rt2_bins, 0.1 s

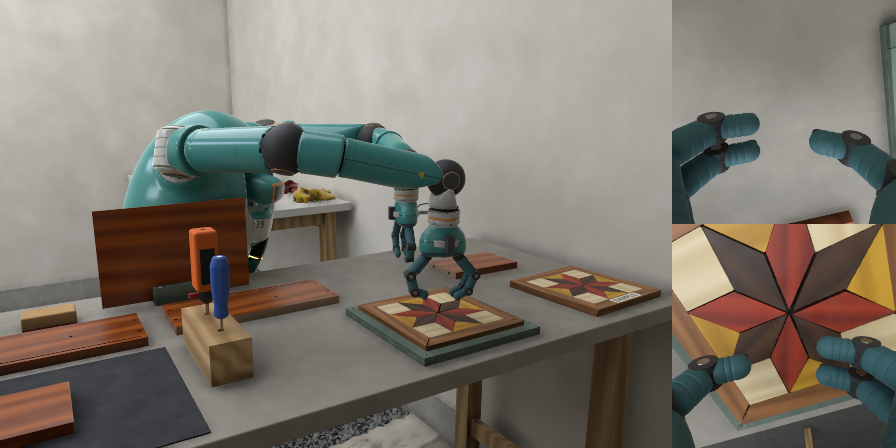R 634 -270 64, -2 -1 -100, 91 42 -2, 46, tips 0 -32 130, 12 31 131, -12 31 131. L 520 -5 62, -1 -1 -100, 39 -92 1, 35, tips 0 27 130, 12 -25 131, -12 -25 131. Base. Camera 733 -1298 432, -28 94 -21, 96 28 -1

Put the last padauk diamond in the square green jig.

0 121 139 139 128 127 134 160 128 128 128 128 128 128 128 128 128 128 128 128 128 128 128 183 128 128 128 128 128 128 128 128 128 128 128 128
